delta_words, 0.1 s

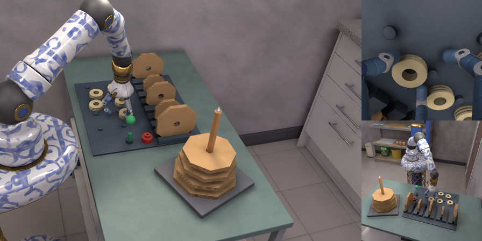R -116 1059 1316, 0 100 0, -61 0 79, 67, tips 0 -41 146, 36 21 146, -36 21 147. Base. Camera 1091, 7 63 77, 99 -11 0

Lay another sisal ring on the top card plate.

R down 3 tipaway 0 close 8t500504500i497498500m504498500 B500500500
